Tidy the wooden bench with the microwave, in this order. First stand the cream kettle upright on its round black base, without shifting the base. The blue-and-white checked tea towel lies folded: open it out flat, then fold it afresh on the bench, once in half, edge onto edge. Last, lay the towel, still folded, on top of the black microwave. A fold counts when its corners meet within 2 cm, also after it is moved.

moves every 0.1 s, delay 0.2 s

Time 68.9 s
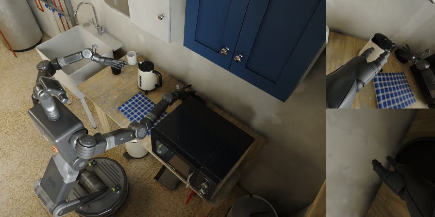C553 R537820542500522598590542490049t568588586i534646593m506656599r477648593l451624581e463803437 L419789552554541426429474434049t569412587i534354593m506343598r477352593l451376582e302780547

R495509502500499500500
R492507504
R490506506501498501500l496499500
R487505507l493498501
R486504507502498503500
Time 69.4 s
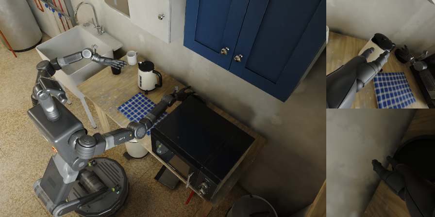C553 R535823542501523597591539490049t568588586i534646593m506656599r477648593l456626581e462804438 L419789552554541426429474434049t569412587i534354593m506343598r477352593l451376582e302780547

R486504507l491495504
R488504505502499503500l491495504
R490505504l490495504
R494505502501499503500l492495503 L501499499
Rl491495504
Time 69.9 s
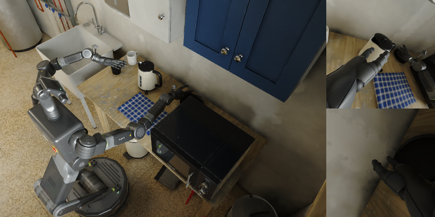C553 R531823546499523597592539492049t568588586i534646593m506656599r477648593l455626580e460806439 L419789552554541426429474434049t569412587i534354593m506343598r477352593l451376582e302780547

Rl491494505
Rl491494505
Rl490493505
R496505500
R494506501l489494503
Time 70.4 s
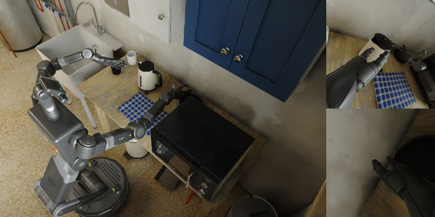C553 R530823546498524597592538492049t568588586i534646593m506656599r477648593l454625581e460806439 L419789552554541426429474434049t569412587i534354593m506343598r477352593l451376582e302780547

R492506503502499504500l489494503
R488506505502497504500
R484507507502496504500
R481507508502496505500l490494502
R480507509502496505500
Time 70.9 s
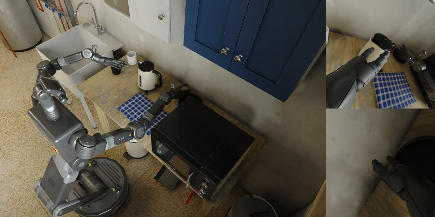C553 R529823547496524597592538494049t568588586i534646593m506656599r477648593l451624582e460806439 L419789552554541426429474434049t569412587i534354593m506343598r477352593l451376582e302780547

R479507510503496505500l490495501
R479507510503495505500l490497499
R479507510502495505500l490497498
R479508509502495504500l490497498
R479508509502495504500l490497497
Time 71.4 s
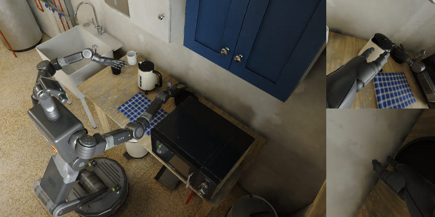C553 R520822551489524596592538501049t568588586i534646593m506656599r477648593l451622584e458808440 L419789552554541426429474434049t569412587i534354593m506343598r477352593l451376582e302780547

R479508509502495505500l490498496e497503501
R479508509502495505500l490499495
R479508509502495505500l490499496
R479508509502495505500l491498496
R480508508502495506500l491498497
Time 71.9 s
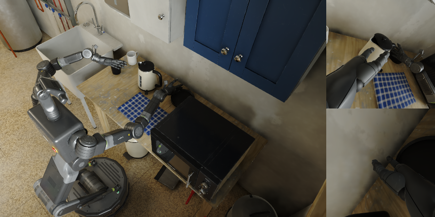C553 R512822555482525595592537508049t568588586i534646593m506656599r477648593l450625580e457808441 L419789552554541426429474434049t569412587i534354593m506343598r477352593l451376582e302780547

R484508506l491497499
R488508504502498506500
R492508502l492496500
R494508501l492496501
hold
